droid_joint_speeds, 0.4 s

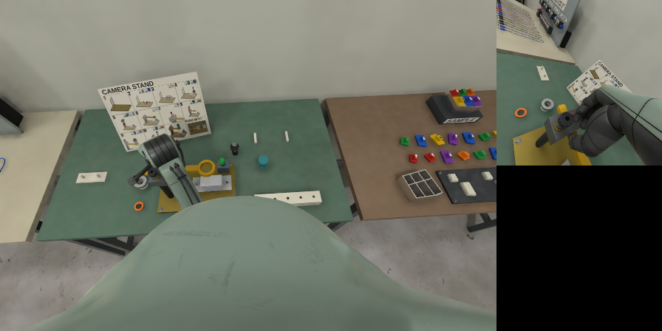R joints -30 7 120 4 -90 -5, 500 278 241, 0 1 -100, 81 59 0, 23, tips 19 34 149, 30 78 150, 7 74 148, -13 48 80. Torso joints 840. Base. Camera 96 -7 942, 49 -3 -87, -6 -100 0

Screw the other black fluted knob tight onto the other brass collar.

[-0.19, 0.08, -0.10, -0.11, 0.03, 0.15, 0.78, 0.000, 0.000, 0.000, 0.003, 0.005, 0.003, 0.002, 0.011, 0.003, 0.000, 0.000, 0.000, 0.000, 0.000, 0.000, -0.002]
